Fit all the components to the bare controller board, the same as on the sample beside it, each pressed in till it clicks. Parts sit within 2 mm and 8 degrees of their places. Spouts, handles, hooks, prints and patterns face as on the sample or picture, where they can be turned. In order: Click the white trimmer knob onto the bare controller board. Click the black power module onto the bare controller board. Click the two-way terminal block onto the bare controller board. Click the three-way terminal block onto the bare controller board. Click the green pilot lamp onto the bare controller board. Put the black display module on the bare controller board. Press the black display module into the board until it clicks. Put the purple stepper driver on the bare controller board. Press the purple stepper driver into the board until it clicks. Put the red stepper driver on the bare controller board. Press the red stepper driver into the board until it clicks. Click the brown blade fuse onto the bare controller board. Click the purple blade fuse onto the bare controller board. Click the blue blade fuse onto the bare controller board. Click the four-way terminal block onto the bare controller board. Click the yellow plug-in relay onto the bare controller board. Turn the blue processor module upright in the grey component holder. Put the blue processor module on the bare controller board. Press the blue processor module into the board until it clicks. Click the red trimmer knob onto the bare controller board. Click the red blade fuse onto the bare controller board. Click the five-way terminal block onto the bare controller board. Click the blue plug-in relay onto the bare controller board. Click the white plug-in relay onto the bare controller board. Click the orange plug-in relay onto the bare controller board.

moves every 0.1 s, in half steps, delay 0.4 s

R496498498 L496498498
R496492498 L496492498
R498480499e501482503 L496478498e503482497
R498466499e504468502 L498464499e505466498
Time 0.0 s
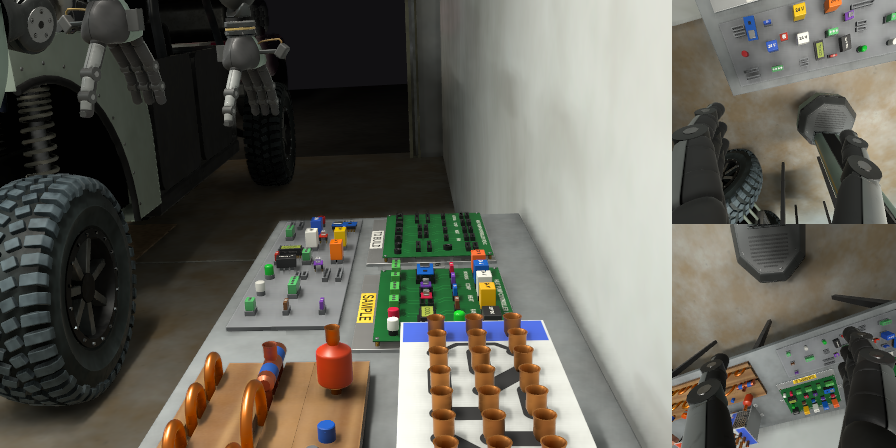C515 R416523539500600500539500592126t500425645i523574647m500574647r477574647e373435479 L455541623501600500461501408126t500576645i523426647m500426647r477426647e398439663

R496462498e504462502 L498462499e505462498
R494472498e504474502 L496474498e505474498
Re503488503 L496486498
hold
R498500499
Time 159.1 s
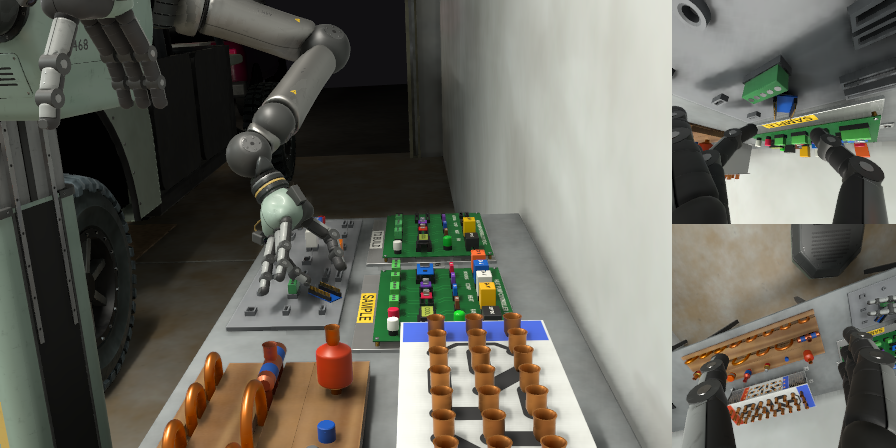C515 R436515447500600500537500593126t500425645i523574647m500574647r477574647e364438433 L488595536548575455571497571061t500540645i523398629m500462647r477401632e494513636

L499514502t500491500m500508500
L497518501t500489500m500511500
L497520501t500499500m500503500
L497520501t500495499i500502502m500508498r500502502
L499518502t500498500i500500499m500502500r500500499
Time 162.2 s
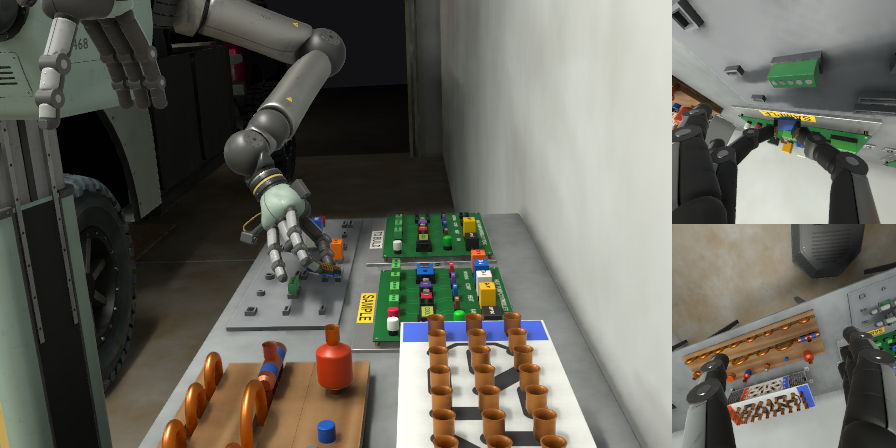C515 R436515448500600500537500593126t500425645i523574647m500574647r477574647e364437433 L488592536550570450544529585022t500522644i523416642m500482646r477421644e491516642

L503500503430440545500i500503501r500502501e462548515
L501500503429442547500m500511496
L499498502429446547500e464538513
L501502503428448548500
L501502503426450550500
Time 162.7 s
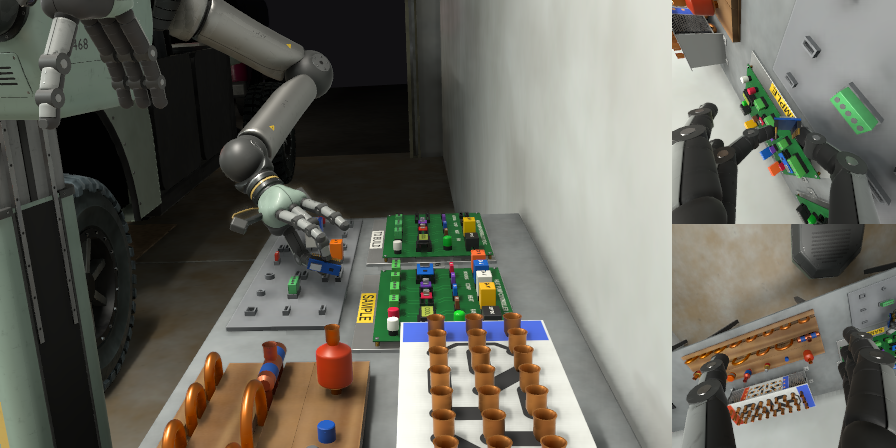C515 R436515447500600500537500593126t500425645i523574647m500574647r477574647e364437433 L488591536556561443472578556021t500522645i523420644m500483645r477420644e484527646

L499504502428454550500e468528511
L499504502434460546500
L499504502439466542500
L499508502448472537500e481514503
L499510502458478528500
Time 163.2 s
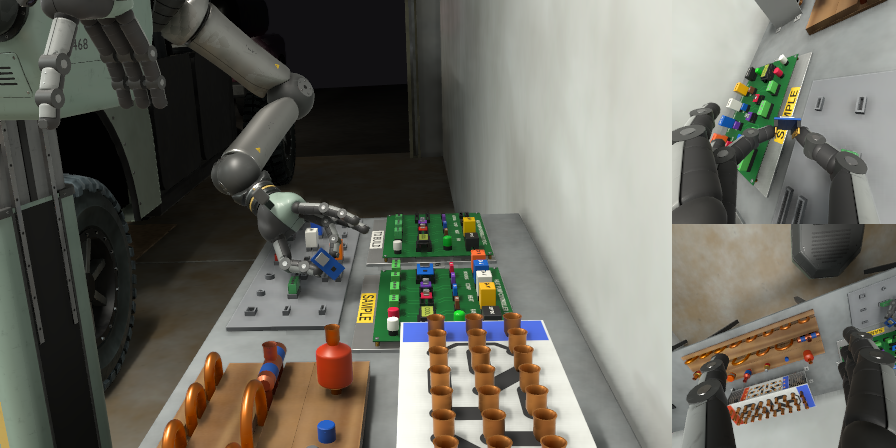C515 R436515447500600500537500593126t500425645i523574647m500574647r477574647e364437433 L489591536561549437426563477021t500522645i523422645m500483645r477422645e473538650

L499512502473486517500
L497514501487494510500t500494498m500510497r500501500
L497510501t500497499i500499500m500506499r500499500
Li500496498m500504499r500496498
Li500494497r500493497
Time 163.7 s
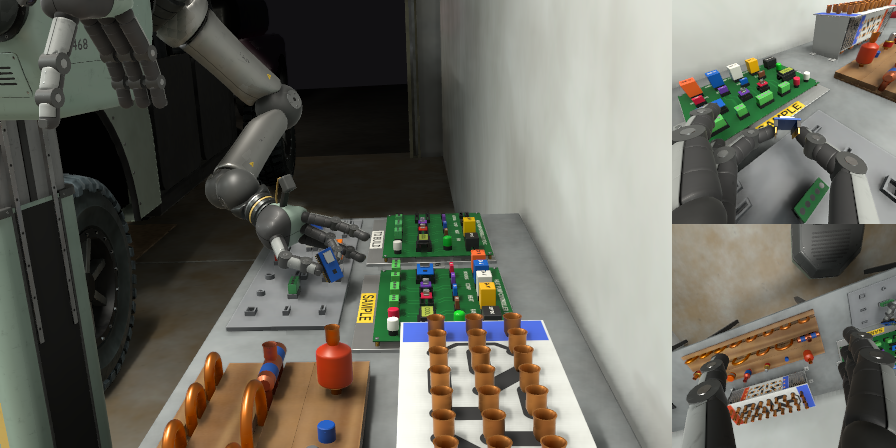C515 R436515448500600500537500593126t500425645i523574647m500574647r477574647e364437433 L489593536564540434426509434021t500522645i523422645m500483645r477422645e467543652

Li500493496m500505498r500493497
Li500494497r500494497
Li500494497r500494497
Li500494497r500494497
L499498502i500495496r500495496
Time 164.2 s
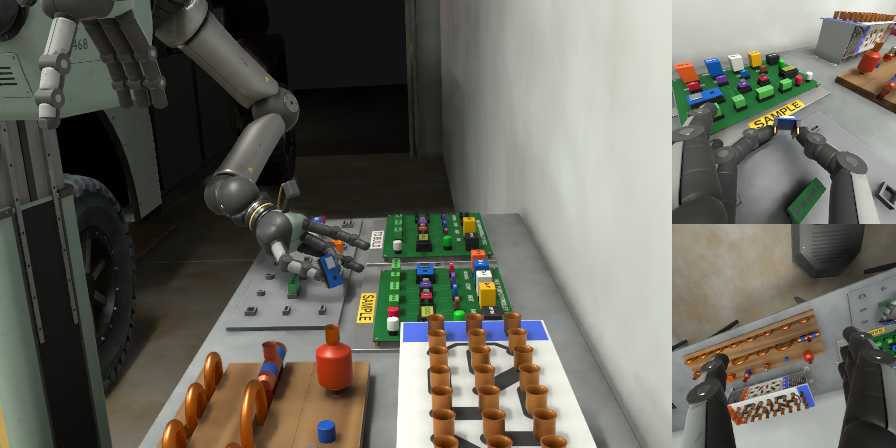C515 R436515448500600500537500593126t500425645i523574647m500574647r477574647e364437433 L489595536564539433427502431022t500522645i523419643m500482646r477418643e466544652

Li500495496
Li500495496
Li500495496r500498498
Li500495496r500498499
hold
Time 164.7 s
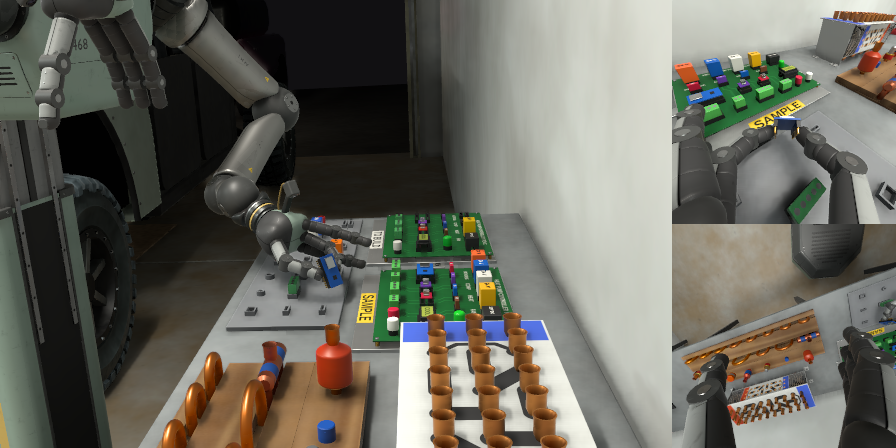C515 R436515448500600500537500593126t500425645i523574647m500574647r477574647e364437433 L489595536564539433427502431022t500522645i523409638m500482646r477409638e466544652

hold
L497508501497498501500
L497518501
L497520501
L497518501
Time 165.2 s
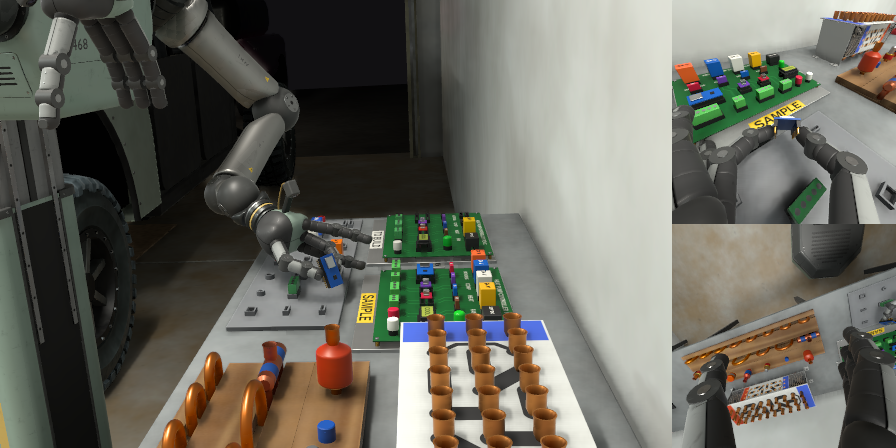C515 R436515448500600500537500593126t500425645i523574647m500574647r477574647e364437433 L489595536564539433427502431022t500522645i523403633m500482646r477411640e466544652

L499514502
L499510502
hold
Li500498498r500498499
hold
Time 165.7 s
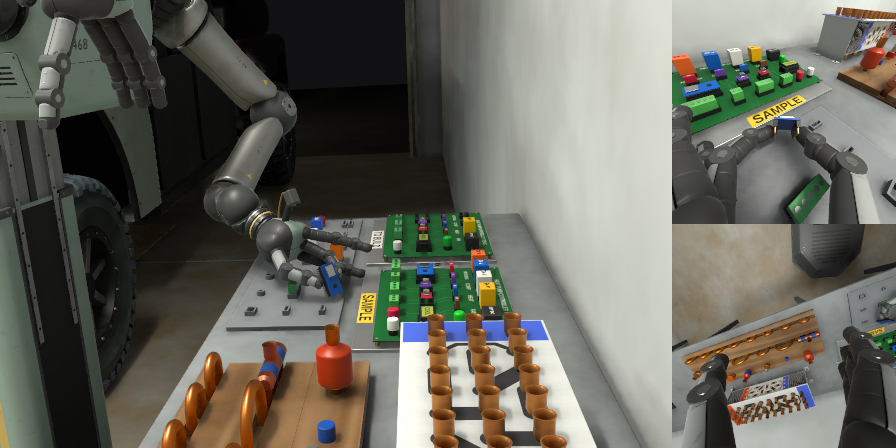C515 R436515448500600500537500593126t500425645i523574647m500574647r477574647e364437433 L489599536564538434428501431022t500522645i523402632m500482646r477410640e464546651

hold
L498500504i500501501
L496500505501500503500i500501501
L495502507506500507500
L495502507509500510500
L493502506510500513500e516486502
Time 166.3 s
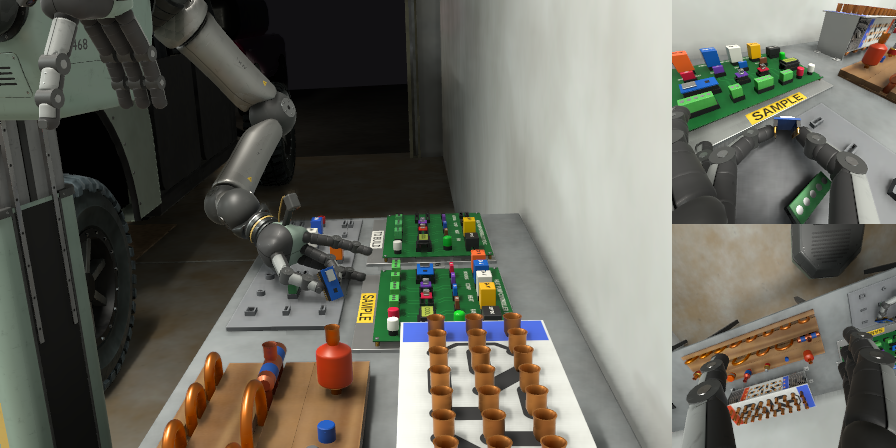C515 R436515447500600500537500593126t500425645i523574647m500574647r477574647e364437433 L489601536564539434428501431022t500522645i523400631m500482646r477409639e464546650

L493502506510500513500
L496500505508498507500
L497500503503498503500
hold
hold
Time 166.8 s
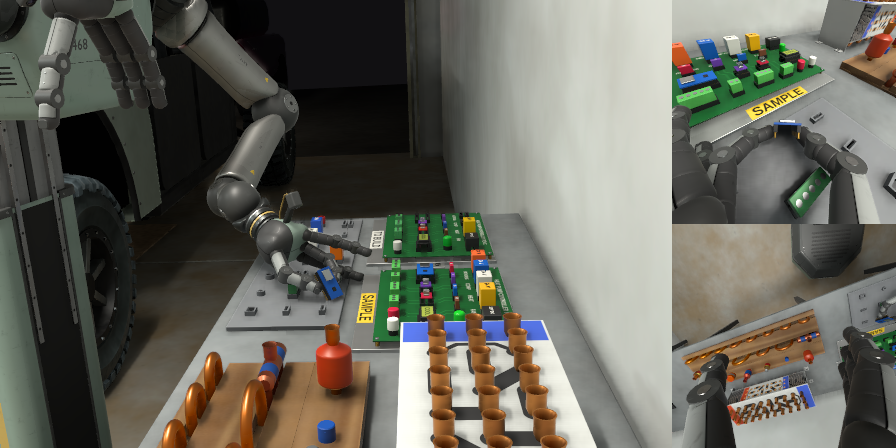C515 R436515448500600500537500593126t500425645i523574647m500574647r477574647e364437433 L488601536561546436427501431022t500522645i523401631m500482646r477409639e466544651

L497500503509500510500
L497502503517500518500
L496502500521500522500
L496500498524500525500r500499499
L498500499522500524500
